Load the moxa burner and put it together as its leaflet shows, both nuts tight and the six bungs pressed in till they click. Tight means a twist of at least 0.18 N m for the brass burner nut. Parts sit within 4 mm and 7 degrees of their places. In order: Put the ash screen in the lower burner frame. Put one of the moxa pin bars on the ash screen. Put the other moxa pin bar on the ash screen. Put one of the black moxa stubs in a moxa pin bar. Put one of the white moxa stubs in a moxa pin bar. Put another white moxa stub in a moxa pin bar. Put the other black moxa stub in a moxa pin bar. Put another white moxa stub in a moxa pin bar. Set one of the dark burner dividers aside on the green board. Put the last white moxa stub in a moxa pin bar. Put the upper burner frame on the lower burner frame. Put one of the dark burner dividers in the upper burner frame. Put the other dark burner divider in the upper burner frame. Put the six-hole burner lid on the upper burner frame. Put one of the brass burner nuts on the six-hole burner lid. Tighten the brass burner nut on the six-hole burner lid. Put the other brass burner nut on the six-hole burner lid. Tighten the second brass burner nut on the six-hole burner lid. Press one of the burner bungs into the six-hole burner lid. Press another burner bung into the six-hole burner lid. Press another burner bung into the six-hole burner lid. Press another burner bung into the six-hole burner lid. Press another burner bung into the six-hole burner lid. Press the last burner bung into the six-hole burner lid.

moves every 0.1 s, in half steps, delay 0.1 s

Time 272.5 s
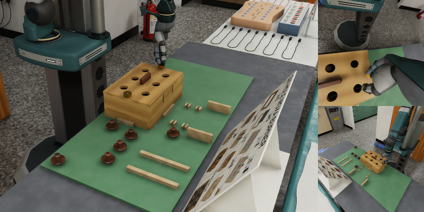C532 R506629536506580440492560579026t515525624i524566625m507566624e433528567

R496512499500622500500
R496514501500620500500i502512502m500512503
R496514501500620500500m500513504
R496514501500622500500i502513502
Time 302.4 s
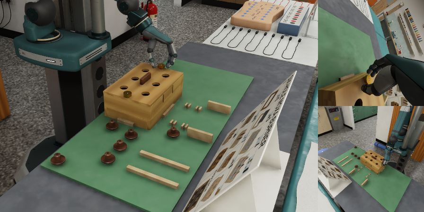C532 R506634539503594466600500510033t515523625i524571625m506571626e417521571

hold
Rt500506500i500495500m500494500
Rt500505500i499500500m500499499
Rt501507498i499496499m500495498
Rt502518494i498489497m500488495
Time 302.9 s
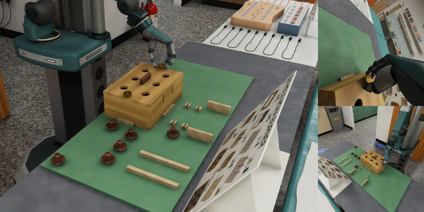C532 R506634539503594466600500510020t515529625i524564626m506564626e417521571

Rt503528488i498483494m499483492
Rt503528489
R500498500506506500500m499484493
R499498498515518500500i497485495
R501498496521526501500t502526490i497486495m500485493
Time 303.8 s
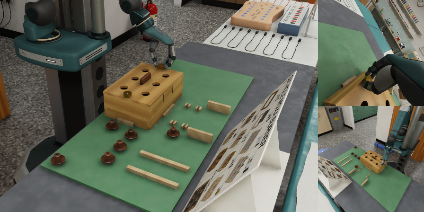C532 R506634540498599484599500486016t515531624i524560625m506563626e418521570

R497500495512516497500t501517495i499493498
R497500495512518497500t501516495
R497500495512518497500t502515496i499494498
R497500495512518497500t502515496m499490496
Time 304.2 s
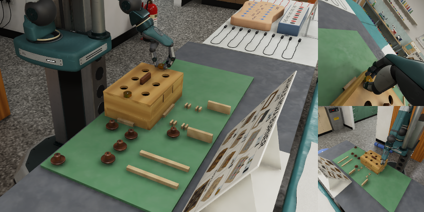C532 R506634539499600493596499474016t514530624i524559625m507563626e418521570

R497500495512518497500t503514496i499495498
R495500495512516497500m499489496
R495500495512516497500t504514496i499496499
R495500495512518497500m499488495
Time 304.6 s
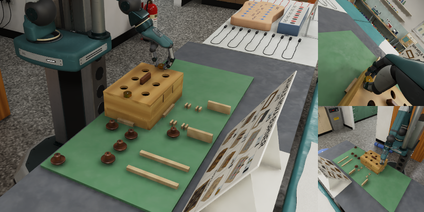C532 R506634539501600501593499462016t513530624i524559625m506564626e418521569

R495500495511518495500t505515496m499487495
R495500495513520494500i498495498
R495500495516526492500
R495500495520532489500
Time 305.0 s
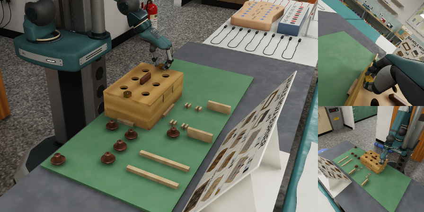C532 R506634539506599510586500449016t513531624i524560625m505564626e417521569

R493502496519532487500
R493502496519530485500t507514496i498493498m500489496
R493504496519530485500
R493504496513524488500
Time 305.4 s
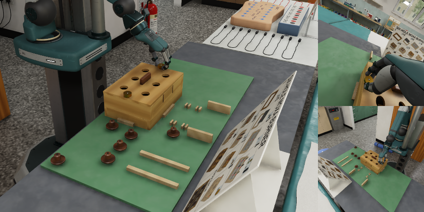C532 R506634539520596520573499431017t511530624i524561626m506564626e416521569

Rt510515496
R496504499502504499500
hold
Rt502514495
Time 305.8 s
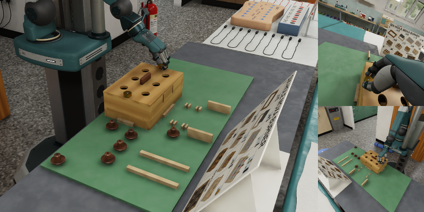C532 R506634539526594523567499426016t518531624i524560626m506563626e416520569

Rt500507498i499496499m500494498
Rt499500500i500501500m500500501
Rt499497500i500502500m500502500
Rt499496500i500504500m500505500
Rt498492500i500510500m500509500
Rt498494500i500510499m500509499
Rt498497500i500506499m500508500
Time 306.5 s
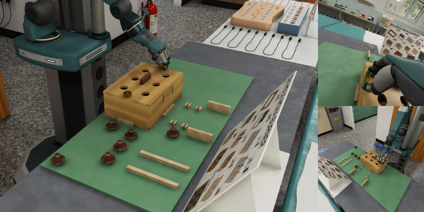C532 R505634539526594523567499426025t518526624i524566626m506566625e416520569

Ri500501500m500506500
R498490499t499500500
R494466493m500503501
R483456476499504502500t499503500i500496500m500497501
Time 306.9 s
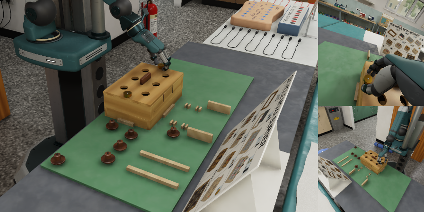C532 R505633538526594523567500426035t516523624i524572626m506574625e415520569

R467462453497508503500m500496500
R455478433495512505500m500495500
R445490417493514506500t500502500i500498500m500499500
R439498411493516506500t501508498i499496499m500497499
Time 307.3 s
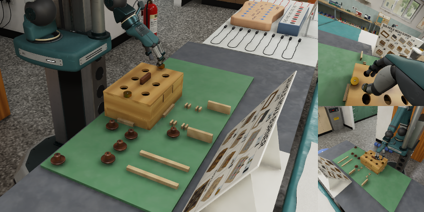C532 R499626529525595519563500422029t515525624i524568626m506571625e408518571

R436500405494516508500t500502500i500499500m500499500
R435500403494516508500t500498500i500501500m500498500
R435500403492516508500
R433500404492514508500
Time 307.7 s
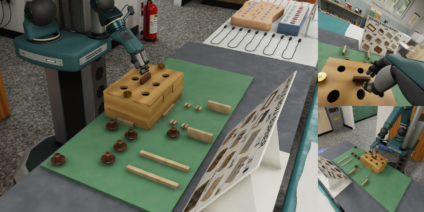C532 R486626510522597513553499415024t515528624i524566625m506569625e405518568

R433500402494514510500i500501500
R433500402494514510500
R433500402494514508500
R433500402496514507500
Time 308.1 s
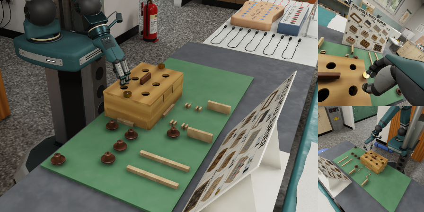C532 R473625490517598507544499410028t515525624i524568625m506568625e405519564

R433500402496512509500
R433500404496510509500
R431500404496510509500
R431504404496510509500
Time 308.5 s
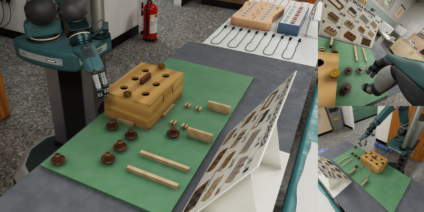C532 R460625471511599503536499407028t515525624i524568625m506568625e405521556

R433508404496508509500
R436516405496508509500
R437530409498506509500
R444550420498504509500
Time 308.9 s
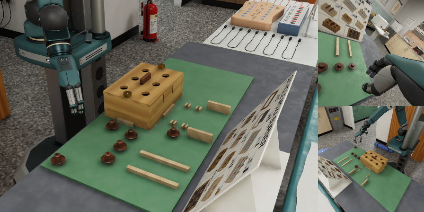C532 R446627451505600501530500405028t515525624i524568625m506568625e405525544

R454572436498504507500
R468578457
R482566478
R492544492
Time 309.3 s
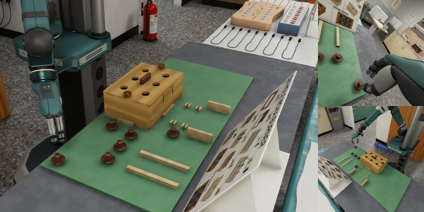C532 R437640437500600501527501404028t515525624i524568625m506568625e406533530

R496520499
hold
hold
hold
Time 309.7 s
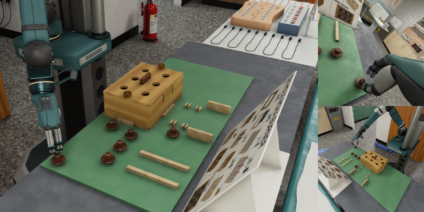C532 R436646436500600500527500404028t515525624i524568625m506568625e406536527

R499522498
R501544496
R501544496
R500530500
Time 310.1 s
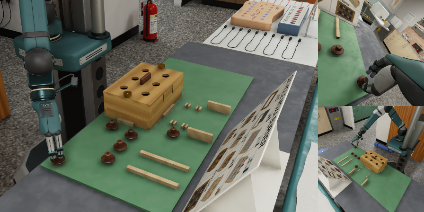C532 R436652435500600500527500404028t515525624i524568625m506568625e407538524

R499514502
hold
R500500500
Rt500504500i500495500m500495500
hold
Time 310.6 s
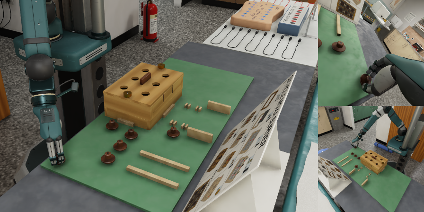C532 R436655436500600500527500404028t515525624i524568625m506568625e408540522

Ri500495500m500495500
Rt500503500i500495500m500495500
Rt500503500i500495500m500495500
Rt500503500i500495500m500495500
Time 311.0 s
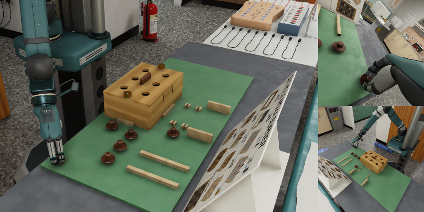C532 R436655436500600500527500404018t515529624i524562625m506562625e408540522

Rt500503500i500494500m500495500
Rt500499500i500498500m500499500
Rt500504499i499498499m500499499
Rt501509498i499497498m500498498
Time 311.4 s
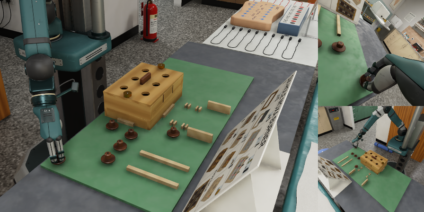C532 R436655436500600500527500404013t515530624i524557626m506558626e408540522

R500496500t501509498
R500474500i499496499m500496499
R502448501
R507422511500498500500
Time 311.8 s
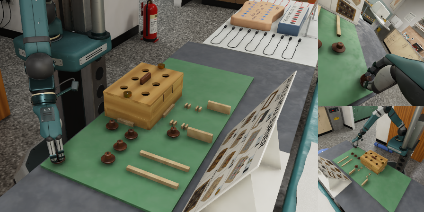C532 R436653435500600500527500404011t515532624i524558625m506558625e407539524

R513408519500496500500
R525406533500492500500
R537416546500490500500
R551436559500488500500
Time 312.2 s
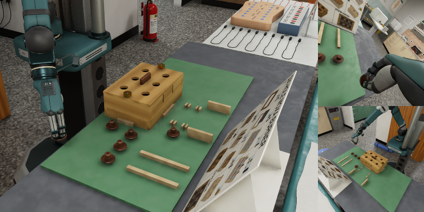C532 R439634440500600499530499405011t515532624i524558626m507558626e406530535

R560452571502484499500
R566472578502482501500
R569486581502480499500
R570496585502480499500
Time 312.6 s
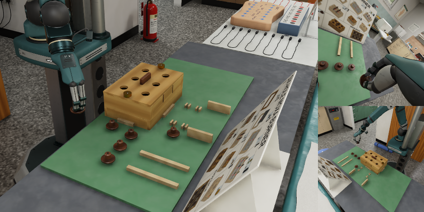C532 R451623454500600499541500409011t515532624i524558626m507558626e406524547

R570500585502480499500
R572500584500478500500
R574500586500478500500
R575502588502478499500
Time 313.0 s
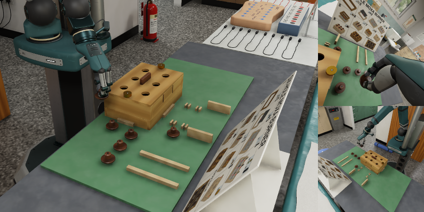C532 R465623471500600499554500416011t515532624i524558626m507558626e407521556

R574502586502476499500
R573502586502476499500
R573500588502476499500
R575500588499476498500
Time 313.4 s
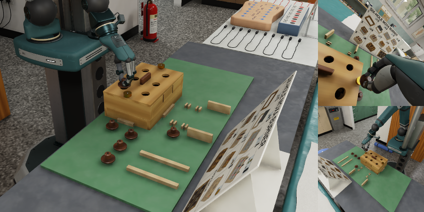C532 R480623489500600500568500427011t515532624i524558626m507558626e408520561

R573500588499476498500
R574502590502476499500
R573504588502476499500
R573510586502476499500
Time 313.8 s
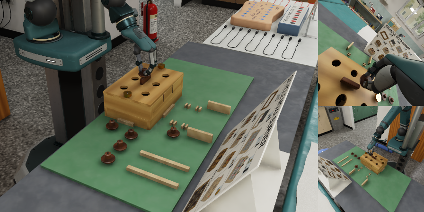C532 R494623507500600500580500440011t515532624i524558626m507558626e411520565

R567516582502478499500
R552526565502484499500
R534532543499490498500
R518524522499494498500
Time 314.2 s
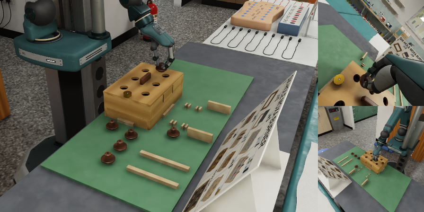C532 R507626522499600500588501453011t515532624i524558626m507558626e417521566

R507508511
hold
hold
R502506499499500498500
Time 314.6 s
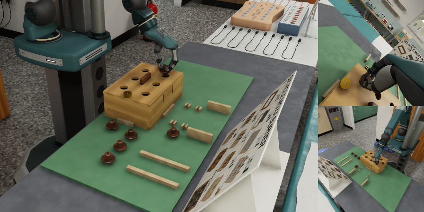C532 R509629525500600500589500455011t515532624i524558626m507558626e420522565

R504512499
R504516499499500498500
R502518499
R500518500
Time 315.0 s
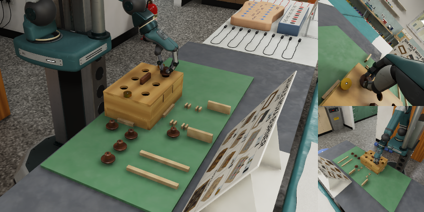C532 R510631525501600500589499455011t515532624i524558626m507558626e421523565

R498518501
R500514500
R498516501
R498516501
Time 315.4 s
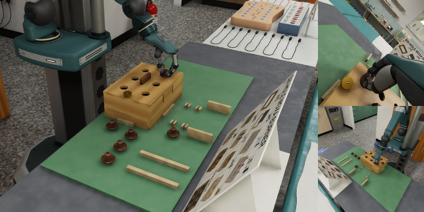C532 R510633524502600499589498455011t515532624i523557626m507557625e422523564

hold
R500508500
R500502500
R498498501
R498494501
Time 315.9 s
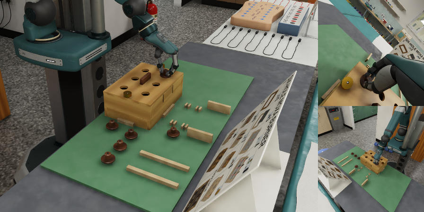C532 R510633524501600499589499455011t515532624i524557626m507558625e422524564

hold
hold
R501494502t500505499m500497498
R498490501t500502500i500499500m500499500
R492474492500502500500t500499500i500501500m500501500
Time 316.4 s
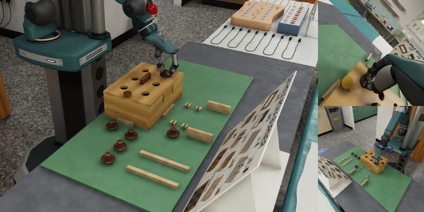C532 R510633524501600499589499455011t515532624i524558626m507558626e422523564

R480464480500506500500t500497500i500503500m500503500
R460468457500512500500t500494500i500504500m500505500
R444480436500518500500i500510500m500509500
R434492424501522502500i500508500
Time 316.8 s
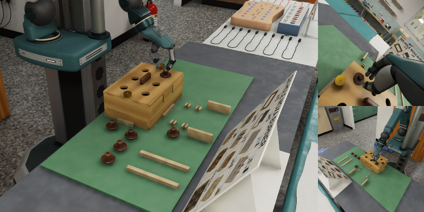C532 R506627520501600499587498451017t515529624i524561626m507561626e417521565

R429498420501524502500i500505499m500504499
R427500418501524502500
R426500416500524500500
R426502416500524500500
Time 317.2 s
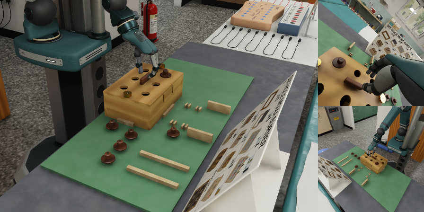C532 R491626504501600500577499437027t515526624i524568625m507568625e411520563

R426508416501524502500
R427524418501524502500
R432542425500522500500
R445564440498516501500
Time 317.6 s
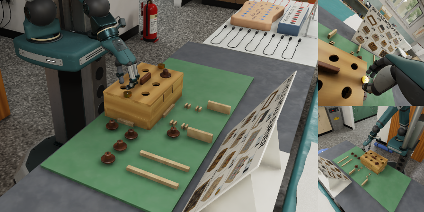C532 R477628487501600501565500424027t515526624i524568625m507568625e410521559

R460578457499510502500
R475574476501506502500
R487556489
R493528496
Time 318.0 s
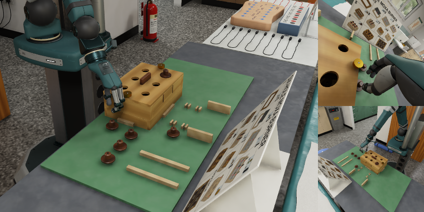C532 R469643478500600501558501418027t515526624i524568625m507568625e414525548

R498508499
hold
hold
R499514498498500499500
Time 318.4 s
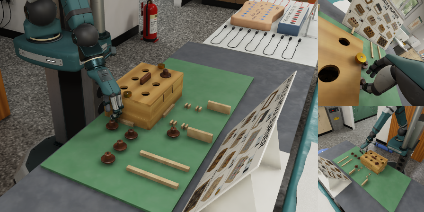C532 R468646478500600501557501418027t515526624i524568625m507568625e415527546

R499528496
R499534498
R500530500
R500524500
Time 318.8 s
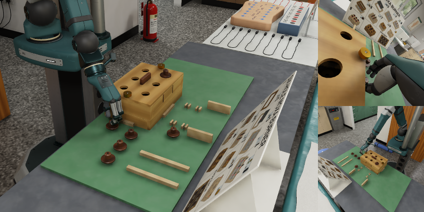C532 R468652477500600500557500418027t515526624i524568625m507568625e417529543

R500516500
R500508500
hold
hold
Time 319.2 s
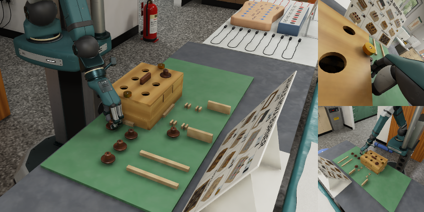C532 R468655477500600499557499418027t515526624i524568625m507568625e419531541

Rt500506500i500496500m500495500
hold
Ri500496500
Rt500505500i500496500m500495500
Rt500504500i500496500m500495500
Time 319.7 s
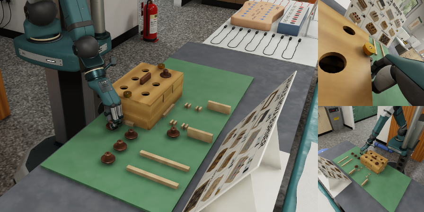C532 R468655477500600499557499418017t515532624i524564625m507563625e419531541

Rt500504500i500496500m500495500
Rt500499500i500495500m499500500
Rt500502499i499500500m500499499
Rt501507498i499499499m500497498
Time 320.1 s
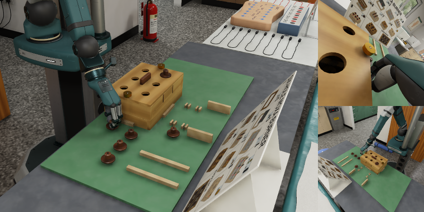C532 R468655477500600499557499418013t515532625i524560626m506560626e419531541

Rt501508498
R500496500i500498499m500497499
R500474500
R500446500
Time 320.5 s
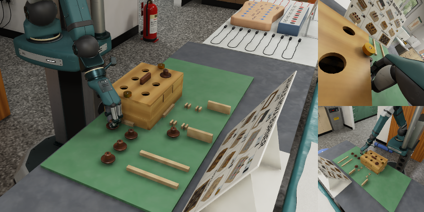C532 R468654477500600500557499418012t515534624i524561625m507560625e419530541

R498420501t500505499
R501404502
R504400509500498500500
R510408522501496502500t500506498
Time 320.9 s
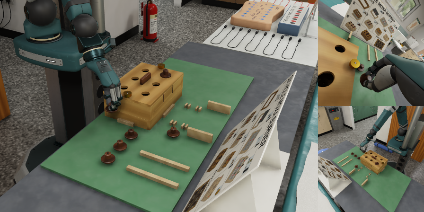C532 R468636477501600499558499418012t515534625i524561625m507560625e412524550

R518430545501490502500t500507498i499497499m499496499
R528456567500486500500t500508497
R537480585502482499500t500507498
R542494594502478499500i500496499
